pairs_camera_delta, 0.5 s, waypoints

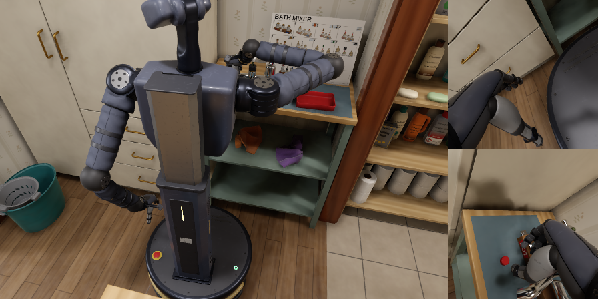R 40 -320 1415, 0 70 71, -52 -61 60, 21, tips 16 21 125, 15 72 125, 6 44 74, -10 40 66, -22 39 60. L -351 304 1519, -1 73 68, -16 67 -72, 96, tips 15 12 123, 21 -106 124, 4 -106 125, -13 -107 122, -28 -104 102. Base. Camera 1673, 1 -73 -68

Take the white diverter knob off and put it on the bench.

R: position x=+50 y=-89 z=-29 rotation rx=-0.1 ry=+0.0 rz=-0.1 grip=+1 thumb thumb_x=+0 thumb_y=+0 thumb_z=+0 index index_x=+0 index_y=-1 index_z=+0 middle middle_x=+0 middle_y=+0 middle_z=+0 ring ring_x=+0 ring_y=+1 ring_z=-1 little little_x=+0 little_y=+0 little_z=-1 | L: position x=+0 y=+1 z=+0 | base forward=+0 left=+0 turn_left=+0.0
